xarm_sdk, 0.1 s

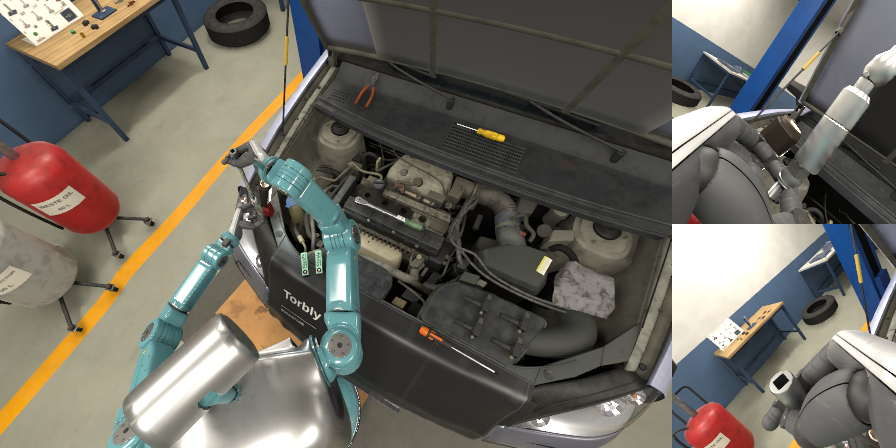R 565 -146 1403, 38 88 -29, 89 -43 -13, 0, tips 8 53 117, 19 38 118, 6 46 61. L 608 -168 1071, -2 -99 -15, -99 4 -12, 2, tips 19 -33 106, 19 -57 107, 7 -45 63. Base. Camera -35 -241 2006, 46 -13 -88, -38 -92 -7
right.set_servo_cartesian([565.5, -146.3, 1402.9, -155.2, -71.6, 40.8])
right.set_gripper_position(0)
right.move_thumb(8.1, 53.5, 117.4)
right.move_index(19.4, 37.8, 118.3)
right.move_middle(6.0, 45.9, 61.3)
left.set_servo_cartesian([607.6, -168.0, 1071.0, -141.6, -78.7, -130.0])
left.set_gripper_position(20)
left.move_thumb(18.5, -33.5, 106.5)
left.move_index(18.6, -56.9, 107.0)
left.move_middle(6.6, -44.6, 63.5)
base.move(0.0, 0.0, 0.0)

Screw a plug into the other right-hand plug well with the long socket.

right.set_servo_cartesian([564.9, -146.4, 1404.3, -156.0, -71.5, 41.6])
right.set_gripper_position(3)
right.move_thumb(18.1, 79.4, 100.5)
right.move_index(22.5, 23.6, 108.8)
right.move_middle(6.1, 44.6, 63.3)
left.set_servo_cartesian([607.3, -168.0, 1070.2, -141.7, -78.7, -129.8])
left.set_gripper_position(0)
left.move_thumb(18.6, -38.9, 103.6)
left.move_index(19.4, -51.7, 104.3)
left.move_middle(6.6, -44.6, 62.8)
